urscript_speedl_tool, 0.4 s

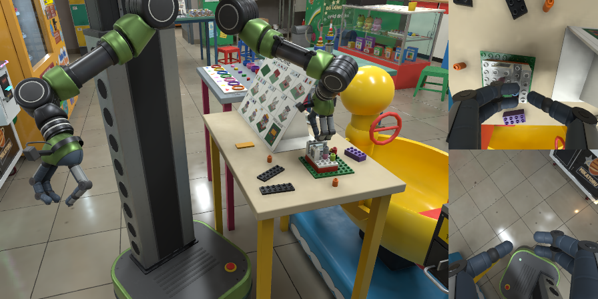R -367 422 575, -9 91 -41, -95 4 30, 30, tips 0 -24 130, 12 23 131, -12 23 131. L 281 457 940, 0 100 3, -22 -3 98, 11, tips 0 14 128, 12 -14 130, -12 -14 130. Base. Camera 542, -2 46 89, 100 3 0

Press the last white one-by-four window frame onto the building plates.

speedl(in_tool([0.000, 0.000, 0.000, 0.00, 0.00, 0.00]), a=5) # right
rq_move(194) # right
set_thumb([0.000, 0.000, 0.000]) # right
set_index([0.000, 0.000, 0.000]) # right
set_middle([0.000, 0.000, 0.000]) # right
speedl(in_tool([-0.152, 0.079, -0.039, 0.13, 0.06, -1.07]), a=5) # left
rq_move(229) # left
set_thumb([0.000, 0.002, 0.002]) # left
set_index([0.000, -0.001, 0.002]) # left
set_middle([0.000, 0.000, 0.000]) # left
set_base([0.000, 0.000, 0.000])
